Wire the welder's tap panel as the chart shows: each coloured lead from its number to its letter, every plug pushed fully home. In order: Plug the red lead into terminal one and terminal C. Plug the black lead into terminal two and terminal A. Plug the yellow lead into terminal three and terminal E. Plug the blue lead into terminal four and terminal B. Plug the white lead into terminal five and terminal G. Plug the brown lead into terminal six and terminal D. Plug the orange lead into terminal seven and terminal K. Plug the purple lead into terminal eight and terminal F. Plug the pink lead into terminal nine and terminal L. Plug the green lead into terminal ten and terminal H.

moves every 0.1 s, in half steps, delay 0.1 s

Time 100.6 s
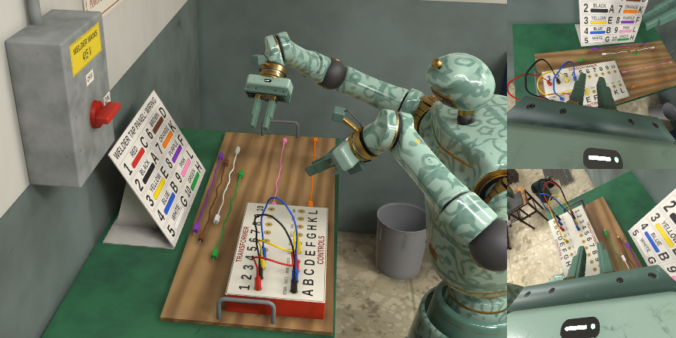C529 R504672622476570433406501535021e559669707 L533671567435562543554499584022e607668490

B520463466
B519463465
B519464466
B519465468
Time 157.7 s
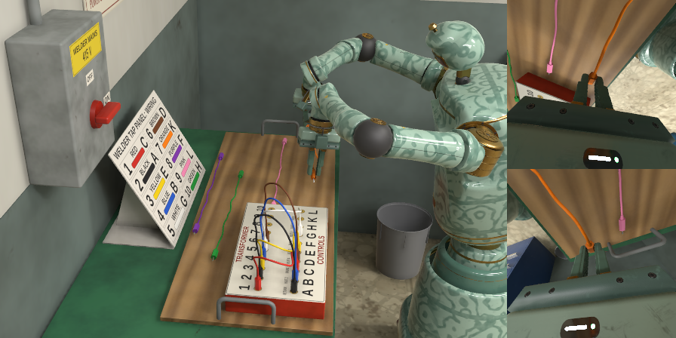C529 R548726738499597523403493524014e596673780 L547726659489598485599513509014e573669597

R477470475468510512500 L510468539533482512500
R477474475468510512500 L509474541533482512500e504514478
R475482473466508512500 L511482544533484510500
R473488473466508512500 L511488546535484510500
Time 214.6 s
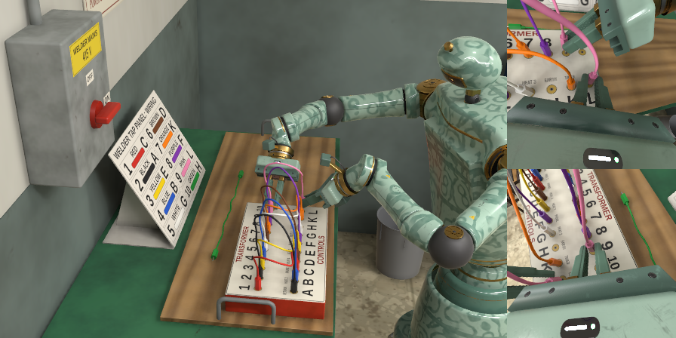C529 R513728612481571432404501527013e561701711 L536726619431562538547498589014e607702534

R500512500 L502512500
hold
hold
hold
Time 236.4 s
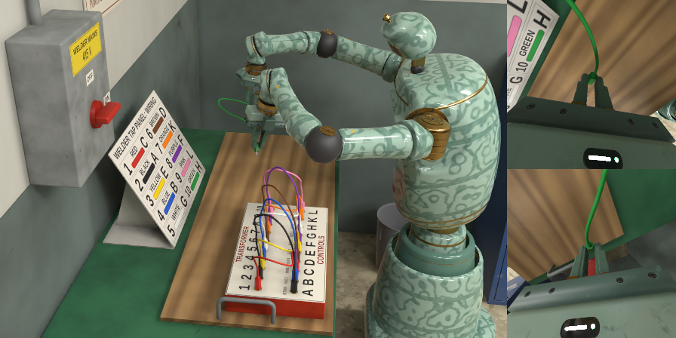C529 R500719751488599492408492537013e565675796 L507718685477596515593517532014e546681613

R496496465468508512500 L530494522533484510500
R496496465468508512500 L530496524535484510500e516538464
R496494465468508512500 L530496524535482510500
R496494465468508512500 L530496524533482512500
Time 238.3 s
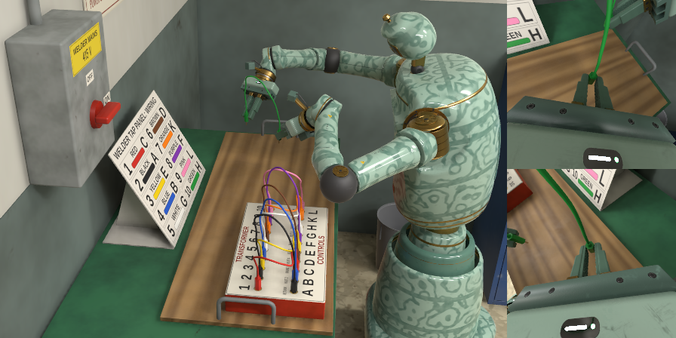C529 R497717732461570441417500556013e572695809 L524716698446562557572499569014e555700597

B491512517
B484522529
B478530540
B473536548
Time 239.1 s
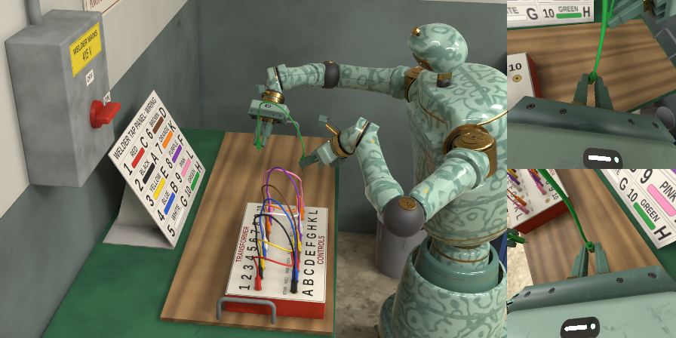C529 R508717677473571434408500538013e566695768 L540716650436562545557499582014e591700557

B479528538
B485520526
L500498504 B493511514
hold
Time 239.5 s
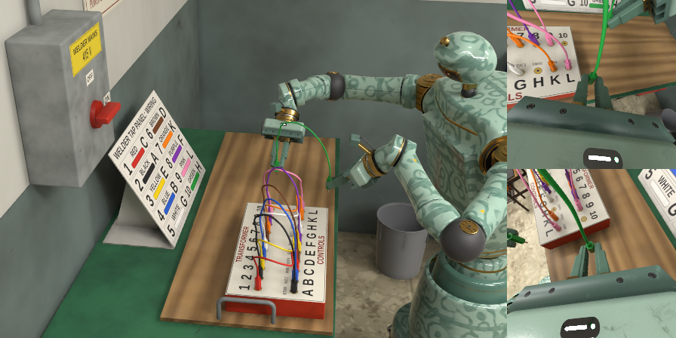C529 R520716646481571432404500527013e567695743 L555715623431562537547499588014e617700536

L496500504498500500500
hold
hold
hold
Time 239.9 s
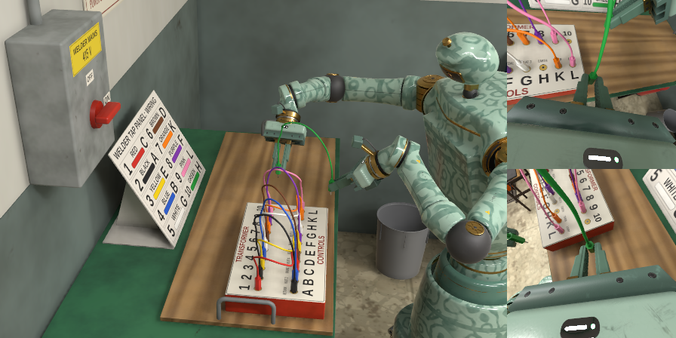C529 R520717646481570432404500527013e567695743 L555715622431562536547500589014e617700536

hold
R499500490 L491500489
R497502473 L479504475
R491508453 L459508457
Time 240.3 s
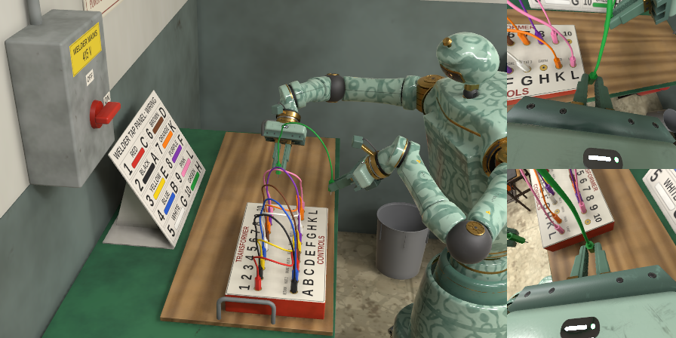C529 R519717645481570432404500527013e566695742 L554715622431562536547500588014e617700536

R487512436 L444512443
R488514430 L439514437502500500500
R489514434 L441514437502498500500
R490514445 L450514446
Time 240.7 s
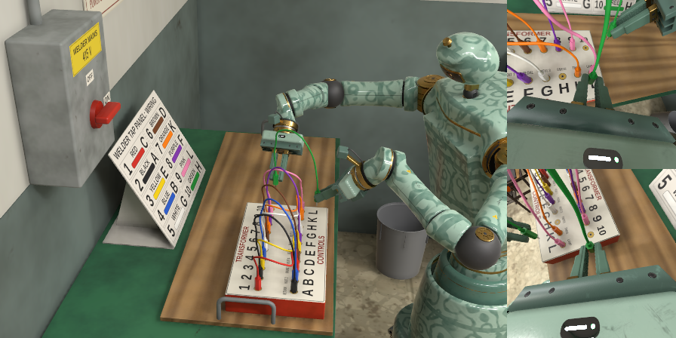C529 R517719633482571432404500526013e563696731 L543718611431562537547499588014e622702533

R491512457 L462514459
R495510471 L477510473500500500500
R498506484 L486506484
R501506492 L495508493
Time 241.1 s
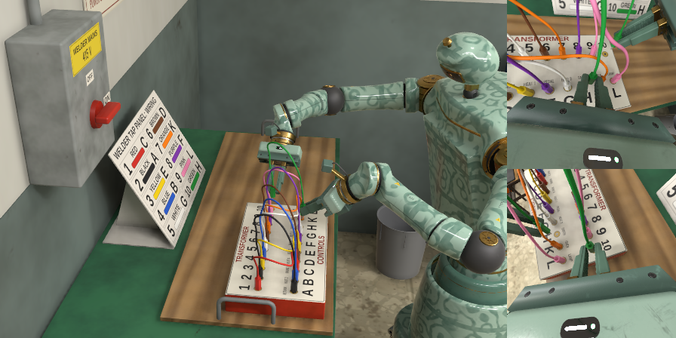C529 R515722623481571432404500527013e562697721 L534721602431562537546499589014e623703532

R500508498 L498510498
R500508500 L502508500
hold
L502500500
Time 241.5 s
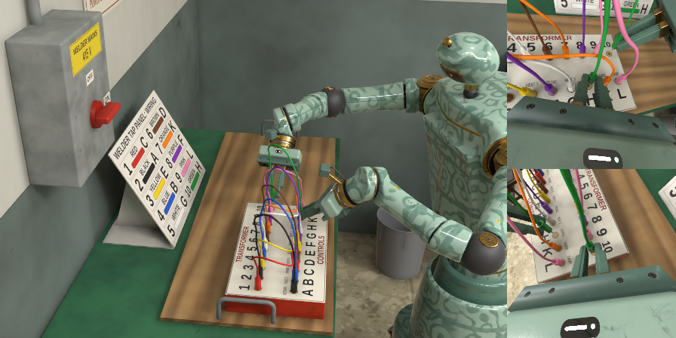C529 R515724622481571432404500527013e562698720 L533723601431562537546498589014e624704532

R502500502
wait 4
L502498500
hold
hold
hold
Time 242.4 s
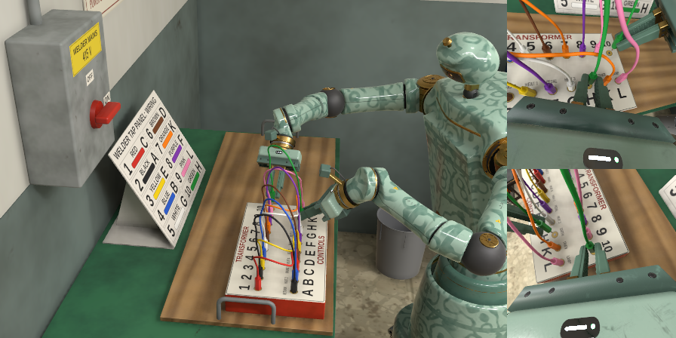C529 R515725622481571432404500527013e562698720 L533723601431562537546499589014e624704532

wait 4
R502498498
hold
hold
hold
R500502498 L502504500
R498508496 L502508500
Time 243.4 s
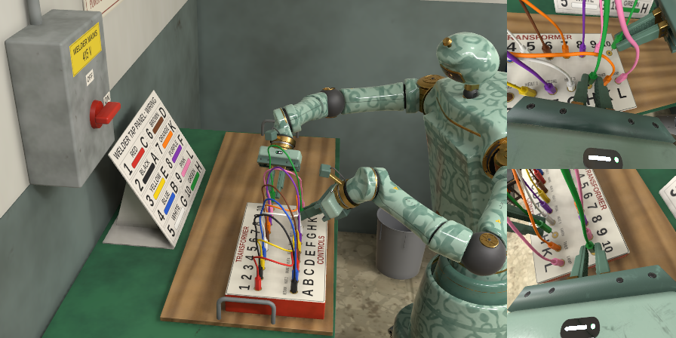C529 R515725622481571432404500527013e562698720 L533723601431562537546499589014e624704532

R500510496 L502508500
R502508498 L502508500
R502512500 L502514500
R502518500 L502518500
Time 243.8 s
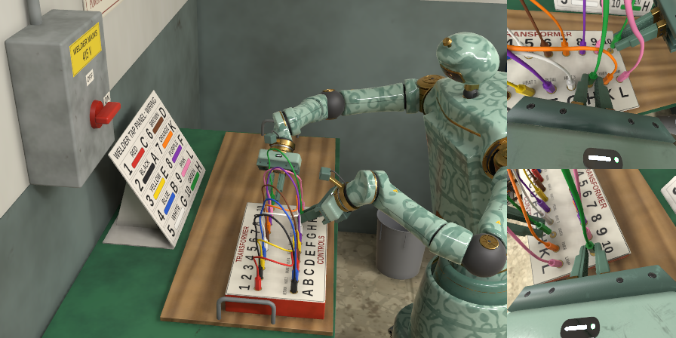C529 R514727621481571432404500527013e562700719 L533726601431562537546498589014e625706532

L502512500
R502508498 L502508500
hold
L502502500500500498500
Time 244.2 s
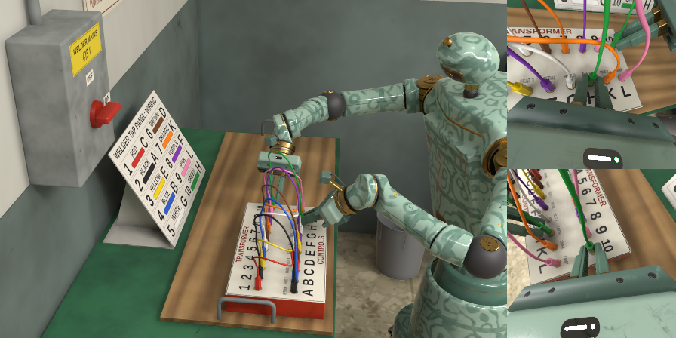C529 R514729621481570431404500527013e563701720 L533727601430561537546499589014e625707532

L502502500
R502504498 L502506500
R502514498 L502516500
R502524498 L502524500
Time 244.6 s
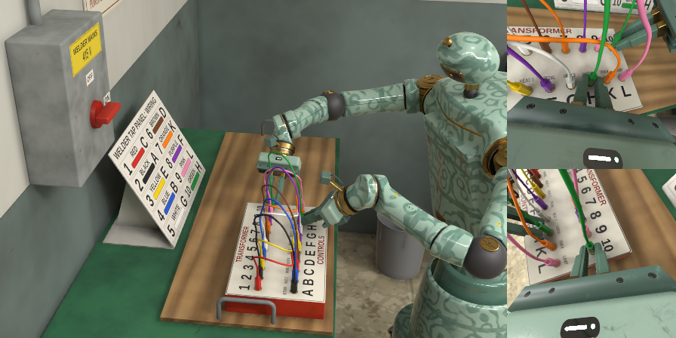C529 R514729621481570432404500527013e563701720 L533728601430561537546499589014e625707532

R502532498 L502532500
R502534498 L502536500
L502528500
R502518498 L502520500
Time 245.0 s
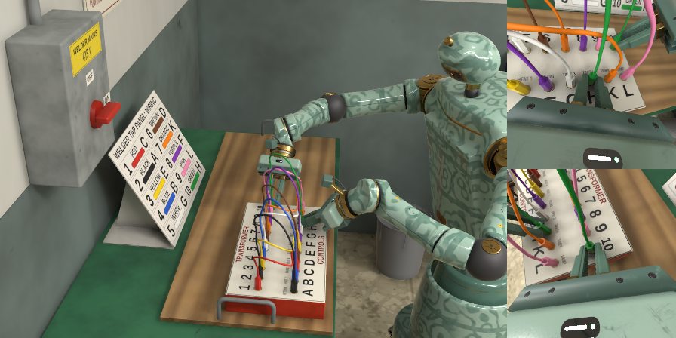C529 R514731621480569430404499527013e563703720 L533729601428559537546499589014e626709532

R502502498 L502504500
R502494498 L502496500
R502492498 L502494500
hold
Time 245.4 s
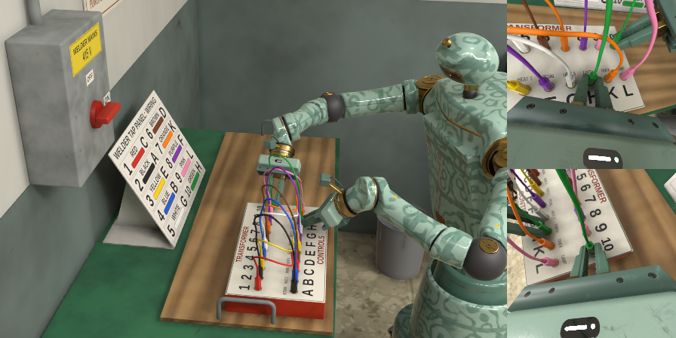C529 R514731621481571432404500527013e563702720 L533729600431562537546498589014e625708532

hold
R502498500
hold
hold
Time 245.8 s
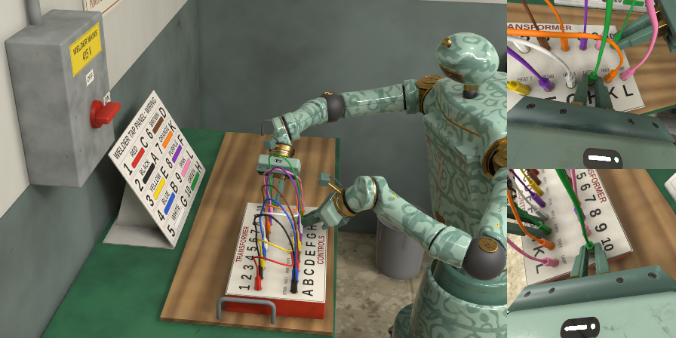C529 R514731621481571432404500527013e563702719 L533729601431562537546498589014e625707532

R504498500500500500500
R502498500
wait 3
R502498500500500500510 L502494500500500502510
R502498500500500500508 L502494500500500502508
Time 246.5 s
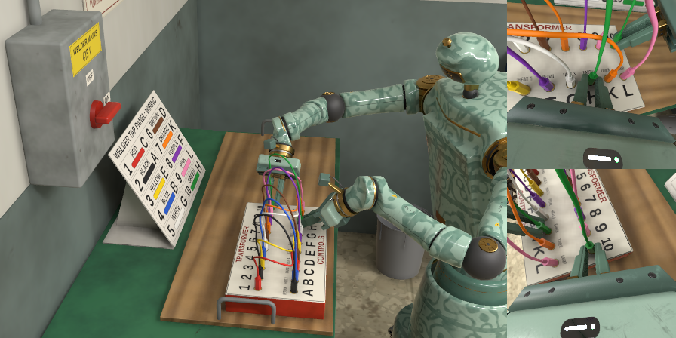C529 R514731621481571432404500527013e563702719 L533729601431563537546498589014e625707532

hold
hold
R502498504 L504502498
R508490519 L521494490
